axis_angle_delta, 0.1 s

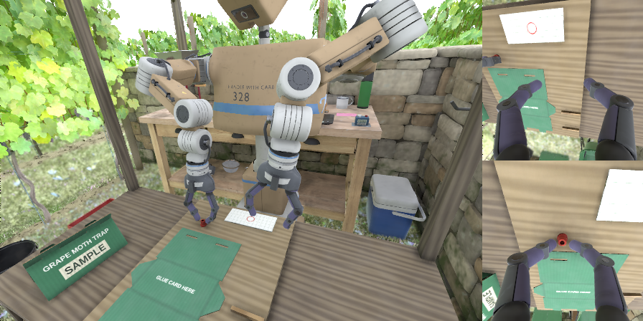R 426 -73 40, 11 0 -99, 0 100 0, 19, tips 0 -18 146, 0 18 147. L 449 141 118, 0 -17 -98, 0 98 -17, 67, tips 0 42 146, 0 -41 147. Base. Camera 849 259 469, -82 -37 -43, -39 92 -6

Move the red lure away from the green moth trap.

right position: 0.1 -0.1 -0.7; rotation: 0.45 -0.85 -0.27 0.1; gripper: 1.1; thumb: 0.0 0.4 0.0; index: 0.0 -0.6 0.0
left gripper: 6.7; thumb: 0.0 0.0 0.0; index: 0.0 0.0 0.0
base: 0.0 0.0 0.0
